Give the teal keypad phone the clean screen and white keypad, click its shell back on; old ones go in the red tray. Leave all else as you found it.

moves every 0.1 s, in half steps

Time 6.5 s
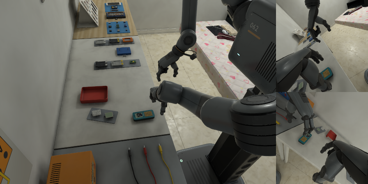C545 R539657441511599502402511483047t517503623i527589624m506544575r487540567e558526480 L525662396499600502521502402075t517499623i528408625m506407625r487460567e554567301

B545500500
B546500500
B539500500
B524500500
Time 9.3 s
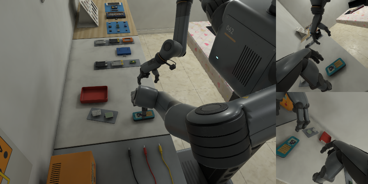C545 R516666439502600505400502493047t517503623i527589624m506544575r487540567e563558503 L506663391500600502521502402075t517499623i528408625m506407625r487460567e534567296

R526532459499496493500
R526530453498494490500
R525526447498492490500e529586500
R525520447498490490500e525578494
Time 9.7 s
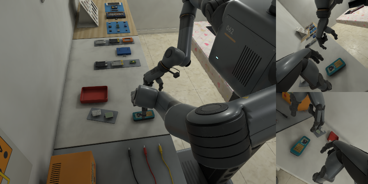C545 R522672428508600504401508488047t517503623i527589624m506544575r487540567e570577505 L506663391500600502521502402075t517499623i528408625m506407625r487460567e534567296

R523514451497492492500e516564490
R517510459496492494500e511548490
R512506470497494496500e508534493
R508504484e504520495
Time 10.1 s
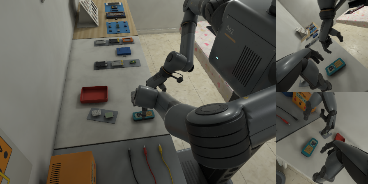C545 R525674420512599503402512483047t517503623i527589624m506544575r487540567e573589503 L506663391500600502521502402075t517499623i528408625m506407625r487460567e534567296

R503500495498498499500e504506497
Re501498498
R500500500500500500500
hold
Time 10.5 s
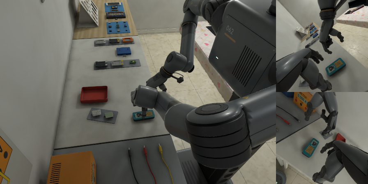C545 R525674420512599502402512483047t517503623i527589624m506544575r487540567e573589502 L506663391500600502521502402075t517499623i528408625m506407625r487460567e534567296

R501502498
R502506490
R502512481
R504516473
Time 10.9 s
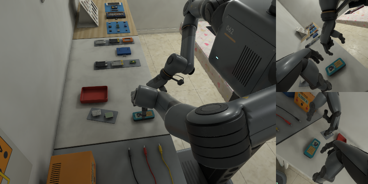C545 R526676417512599502402512483047t517503623i527589624m506544575r487540567e573593501 L506663391500600502521502402075t517499623i528408625m506407625r487460567e534567296

R506518472
R506516472
R506516472 L499504502
R505514476 L497518512
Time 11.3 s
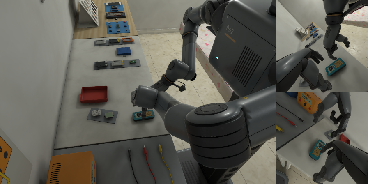C545 R527679411512599502402512483047t517503623i527589624m506544575r487540567e574602497 L505664392500600502521502402075t517499623i528408625m506407625r487460567e534567296

R504512482 L493534523
L492548532
L491554533502498501500
L494552528
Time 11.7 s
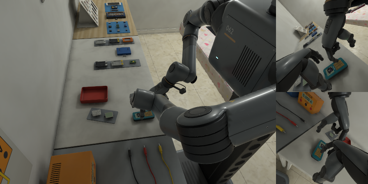C545 R528680410512599502402512483047t517503623i527589624m506544575r487540567e575605496 L504673397500600502521502402075t517499623i528408625m506407625r487460567e533577302

L494544522
R501500498 L495538515
L497530512
L499518506
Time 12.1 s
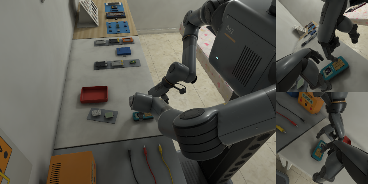C545 R528680410512599502402512483047t517503623i527589624m506544575r487540567e575605495 L503682401500600503522503402075t517499623i528408625m506407625r487460567e533584307

hold
hold
L500498500
hold
hold
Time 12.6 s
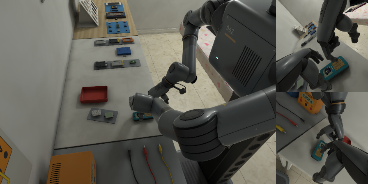C545 R528680410512599502402512483047t517503623i527589624m506544575r487540567e575605495 L503682401500600503522503402075t517499623i528408625m506407625r487460567e533585307

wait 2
L499500497
hold
L499498497
hold
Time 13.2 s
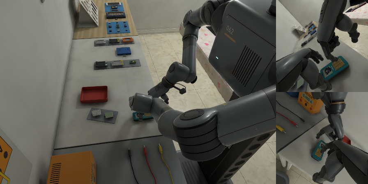C545 R528680410512599502402512483047t517503623i527589624m506544575r487540567e575605496 L503682401499600503522503402075t517499623i528408625m506407625r487460567e533585307

hold
R498500499 L500502500t500499500m500501500
R494506499 L500514500t500494500i500504500m500505500
R489512499 L498524499
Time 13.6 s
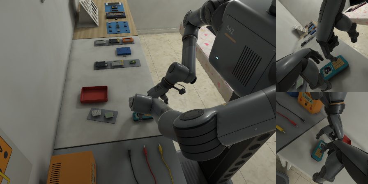C545 R527681410512599502402512483047t517503623i527589624m506544575r487540567e574606495 L503684401500600503522503402070t517496624i528410625m506410625r487460567e533585307

R488516497 L497528501498500499500t500495500i500504500m500505500
R491516496 L497524501t500495500i500504500m500505500
R496516500 L500520500t500495500i500504500m500505500
R499514502 L501518498t500495500i500505500m500505500
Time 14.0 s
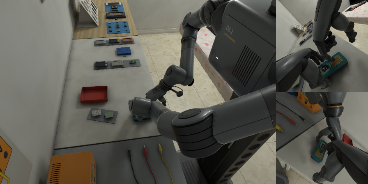C545 R525685409512599502402512482047t517503623i527589624m506544575r487540567e574608494 L502689401500600502522502402058t517490623i527415625m506416625r487460567e534588310

R502514501e495502497 L500510500t500495500i500505500m500505500
R502518501 L498504499t500496500i500505500m500505500
R505524504501500498500 Lt500496500i500505500m500505500
R506532505 L497502501t500496500i500505500m500505500
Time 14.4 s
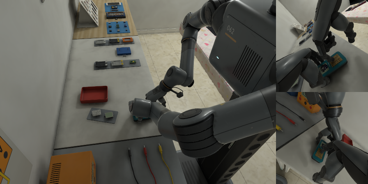C545 R525686409509600501402509482047t517503623i527588624m506544575r487540567e574608494 L502690401500600502522502402048t517486623i526421625m506421625r487460567e534589311

R508538506 L496502500t500496500i500505500m500501500
R509544509i500503501 Lt500501500i500505500m500499500
Lt499500500i500501500m500501500
R511542510i500504502 Lt500488498i500505499m500507498r500500499
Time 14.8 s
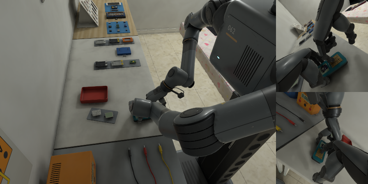C545 R525686409506600499402505482046t517503623i527587623m506544575r487540567e575608494 L502690401499600502522502402046t517486624i526423625m506422625r487460567e534589311

Ri500505502 Lt502476496i499510498m500512497r500500497
Lt503469493i499514497m500514496
Li499514497r500500497
Ri501505501 Lt503469492i499516497m500515496r500500497
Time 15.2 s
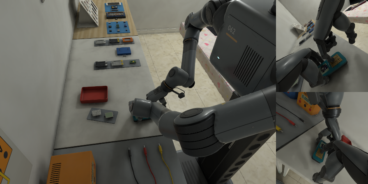C545 R525686409505600499402505482047t517503623i527588624m506544575r487540567e576608494 L502690401499600502522502402042t517483624i526424624m506424624r487459563e534589311

Lr500500497
R507540510i501506501 L495500502r500500497
R507538510 L495496502i499515497r500500497
R507536510 L496494500
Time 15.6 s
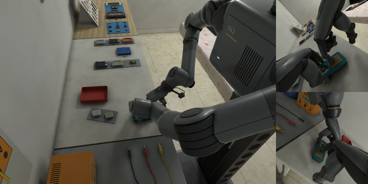C545 R525686408505600499402505482047t517503623i527589625m506544575r487540567e576608494 L502689401500600501522502402042t516483624i526425625m506425624r487459559e534588311

L496490503r500499497
L496488503
L496492500
L495496497r500499499
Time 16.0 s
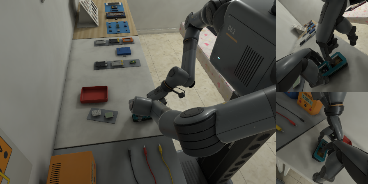C545 R525686409505600499402505482048t517503623i528591625m506544575r487540567e576608494 L502687401499600502522502402042t516483624i526425625m506425625r487458557e533587310

Ri500503500 L494496499
Ri500502500 L494496499
hold
Ri500501500
Ri500499500
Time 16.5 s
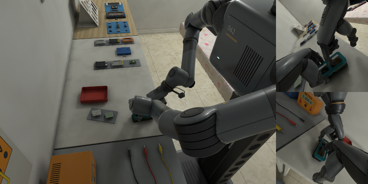C545 R525686408506600499402505482049t517503623i528593624m506544575r487540567e576608494 L502686401499600502522502402042t516483624i526425625m506425625r486458557e533586310

hold
R504536511i500497501
Ri500496501 L496504500t505469492
L491506500
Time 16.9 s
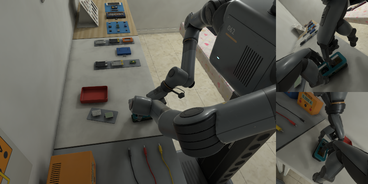C545 R525686408506600499402505482049t517503623i528593623m506544575r487540567e575608494 L502686401500600502522502402042t516483624i526425625m506425625r486458557e533586310

Ri500495501
Ri499494502
hold
Ri499493502
Ri499493502
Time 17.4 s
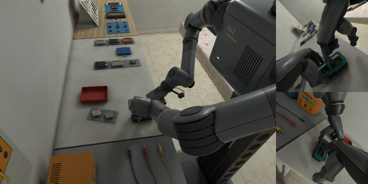C545 R525686408505600499402505482049t517503623i528593624m506544575r487540567e575608494 L502687401500600502522502402042t517483624i526425625m506425624r486458557e533586310

Ri499492501
Ri499491501
hold
R508530511t499503497i499491495 Lt503473493i499513497m500513496r500499500
R505518509t500509490i499487487 Lt503476495i499512498m500511497
R500498504t500512485i499485486 Lt502478495i499511498m500510497
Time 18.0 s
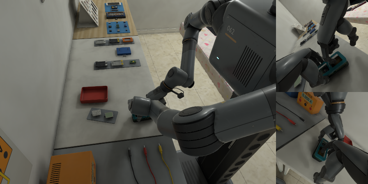C545 R525687409507600500402507482046t517505621i528590621m506544575r487540567e575608494 L501687401500600502522502402042t517483624i526424625m506425624r486457557e533586310

R498466499t500510490i499492494 Lt502480496i499510499
R503440499t500502499m500500499r500500499 L498494495t502481496m500509497
R514436502t500499499i500501498m500500501r500501500e491470515 L495484482i499509499m500509498
R519446502t500498500i500501500m500500501e495472515 L493478459t501482497
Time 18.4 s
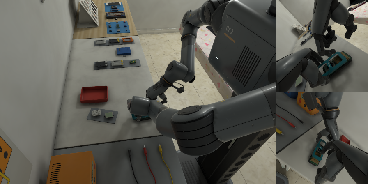C545 R526677409512599502402512483030t517514611i527577612m506544574r487540566e573604496 L500685399500600502522502402042t518483623i526424625m506425624r486457557e533584309

R511472501t501503498i500498499m500500499r500500499 L491484425m500508498
R496494498500492500500t501508498i500493499m500500497r500500497 L500488396500496500500t501483497
R483506494497470501500t501510498i500491497 L522486382500486500500
R470510488496446503500m500500497r500500497 L541482380499476497500
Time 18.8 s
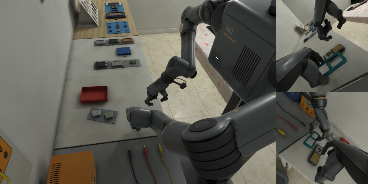C545 R525674409511599502404512473021t518520609i526572609m506544573r487541564e571600498 L501681380499600502526502403043t518483624i526424625m506424625r486457557e538580292

R459514483496420505500t499496499i500504500m500500502r500500503 L547480381499470497500
R453516482493406506500 L547480390498472499500t501483497
R450516485491406505500 L543484403498474499500
R450516488492412503500i500502500r500500501 L538486418498478499500
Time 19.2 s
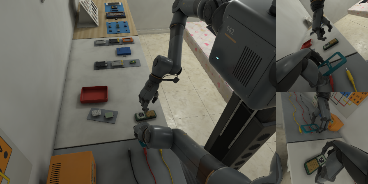C545 R516677405506600504438507421026t517517608i527575609m506544574r487541567e556589499 L511677356499600501545501411043t517483624i526424625m506424625r486457557e560583268

R457512489492426503500 L527490442498484499500
R465510490494438504500e413450468 L516496466499492497500
R471512491494442504500e412446461 L510498478499494497500
R472516494496450503500e417454455 L506498483
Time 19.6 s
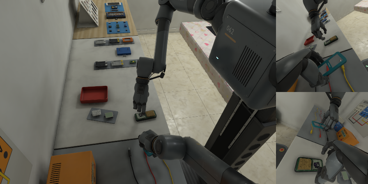C545 R508680403501600501484502401027t517517608i527576609m506544575r487540567e537578493 L515675347500600500553500415043t517483624i526424625m506424625r486457557e569581262

R477526493497460501500e431474454
R485534495499474502500e452496462
R495538497500488500500 L502500501
R500534500
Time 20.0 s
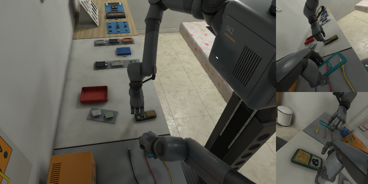C545 R505686402500600500504500400027t517517608i527576609m506544575r487540567e526576485 L516675345501600500553500415043t517483624i526424625m506424625r486457557e570581261

R502518501500500500500
hold
hold
hold
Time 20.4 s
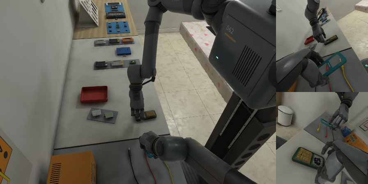C545 R505689402500600500504500400027t517517608i527576609m506544575r487540567e526578484 L516675346501600500553500415043t517483624i526424625m506424625r486457557e570581261

hold
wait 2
L502498501
L504496500
hold
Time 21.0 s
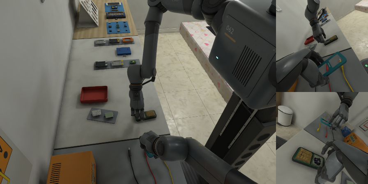C545 R505689402500600500504500400027t517517608i527576609m506544575r487540567e526578484 L516675346500600500553500415043t517483624i526424625m506424625r486457557e570581261

hold
hold
R507506499500494500500t500501500i500499500
R513512500500490500500t501504500i500496499m500500499r500500499
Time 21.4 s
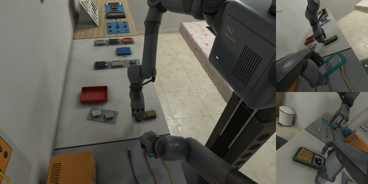C545 R506690402500600500507500400026t517517608i527575609m506544575r487540567e525578484 L516675346501600500553500415043t517483624i526424625m506424625r486457557e570581261

R510514498500492500500t500501500i500499500m500500501r500499500
R503512499t500504499i499496499m500500499r500500499
Rt500501500i500500501m500500501r500500501
Rt500502500i500497500m500500499r500501500
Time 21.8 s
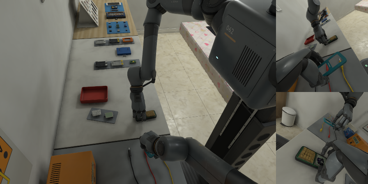C545 R507692402500600500509500400021t517520607i526572609m506544574r487541567e524579482 L516675346501600500553500415043t517483624i526424625m506424625r486457557e570581261

R500500500t500499500i500501500m500500501r500500501
Rt500499500
Rt500501500i500497500
Rt500504500i500495500
hold
Rt500504500i500495500
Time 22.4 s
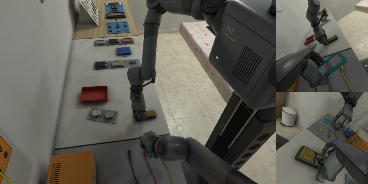C545 R507692402500600500509500400017t517523607i526568609m506544575r487540567e524579482 L516675346501600500553500415043t517483624i526424625m506424625r486457557e570581261

Ri500496500
Rt500498500i500499500
Rt500501499i500498498m500500498r500500498
Rt501502499i500497498m500500497r500500497
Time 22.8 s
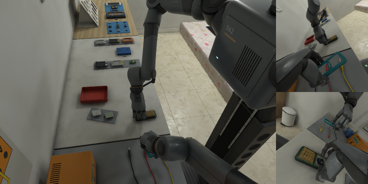C545 R507692402500600500509500400017t517522608i526567609m506544575r487540567e524579482 L516675346501600500553500415043t517483624i526424625m506424625r486457557e570581261

R500498500t501504499i500496499
R500496500t500503499m500500497r500500497
R497488501m500500497r500500497
R493476506m500500497r500500497
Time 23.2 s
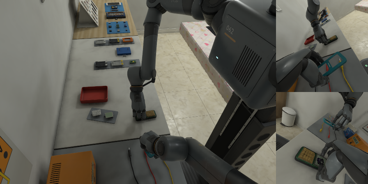C545 R506691402500600500509500400016t517524608i526567609m506544571r487540563e524578483 L516675346501600500553500415043t517483624i526424625m506424625r486457557e570581261

R478468514500504500500m500500497r500500497
R453466529500516500500
R431472543500534500500m500500497r500501498
R417486554500556500500e533496529
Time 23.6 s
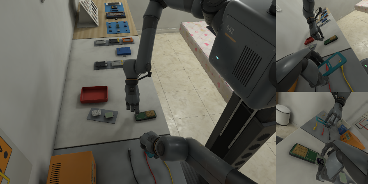C545 R497684408500600500497500400016t517524608i526567610m506544568r487541560e527572486 L516675345501600500553500415043t517483624i526424625m506424625r486457557e570581261

R410496560500570500500e551528537 Lt500484497
R404500563500576500500m500501498r500501499e562552538
R401500566499580502500
R395500568499584502500
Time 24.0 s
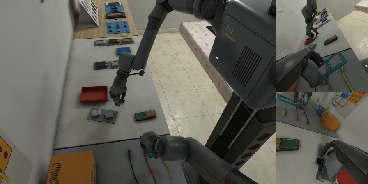C545 R477684421501600500446501416016t517524608i526567610m506545565r487542559e538581492 L516675346501600500553500415043t516484623i526424625m506424625r486457557e570581261

R392500571499588502500
R388500574501590503500
R390502574501590503500
R401500564501582503500
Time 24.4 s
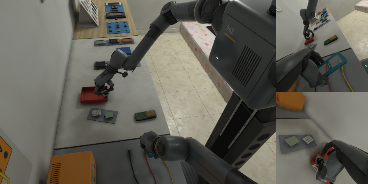C545 R457683434501600500409501458016t517524608i526567610m506545565r487542558e543596490 L516675346500600500553500415043t516484623i526424625m506424625r486457557e570581261

R417502554501568503500
R440500538501550503500
R463500522502532501500
R482500511502516501500 Lt502483497i500508498
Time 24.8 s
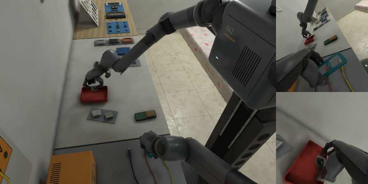C545 R440684445501600500400501504016t517524608i526567610m506545565r487542558e540605484 L516675345501600500553500415043t516484623i526424625m506424625r486457557e570581261

R494500504
hold
hold
hold
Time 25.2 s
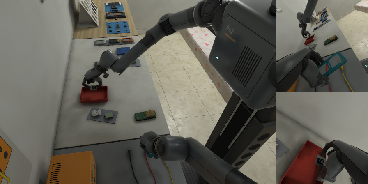C545 R440684445500600500400500506016t517524608i526567610m506545565r487542558e540605483 L516675346501600500553500415043t516484623i526424624m506424625r486457557e570581261

R503518499
R504534500
R504540502e499514488
R504536502
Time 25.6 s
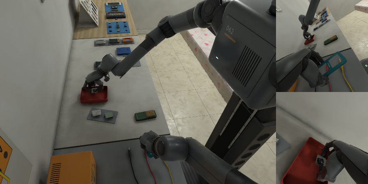C545 R440690445500600500400500506016t517524608i526567610m506545565r487542558e540608481 L516675346501600500553500415043t516484623i526424624m506424625r486457557e570581261

R502528501
R503520499 Lt503483497
R500510500
hold
